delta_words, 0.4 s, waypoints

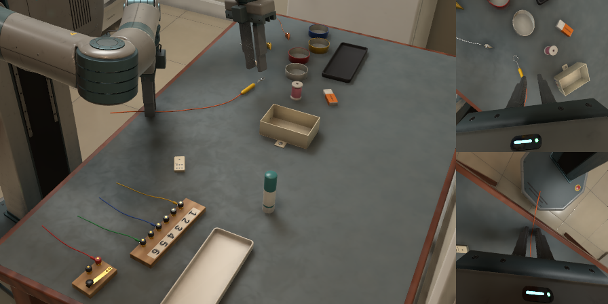R -179 861 1215, 0 100 0, 0 0 100, 19. L 82 788 1308, 15 97 -19, 67 -24 -70, 30. Camera 1653, 1 63 77, 100 -1 0

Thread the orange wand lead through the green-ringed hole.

R down 2 tipaway 0 close 4 L right 0
